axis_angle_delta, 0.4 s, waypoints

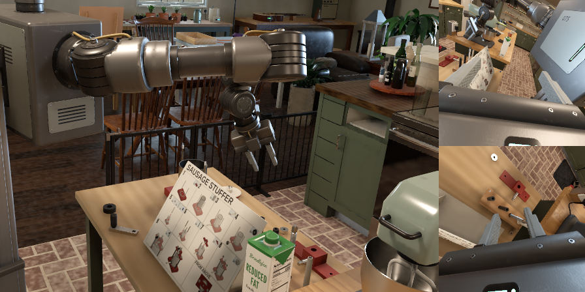R 510 -393 342, 43 -21 -88, 54 -72 44, 45. L 339 164 511, -20 -98 -7, -97 19 18, 110. Base. Camera -488 -1110 852, 70 62 -36, 68 -73 7

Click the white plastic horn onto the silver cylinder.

right position: -5.8 -6.0 4.7; rotation: 0.54 -0.13 -0.83 24.1
left position: -0.1 0.0 0.0; rotation: 0.33 -0.87 0.36 0.1
base: 0.0 0.0 0.0
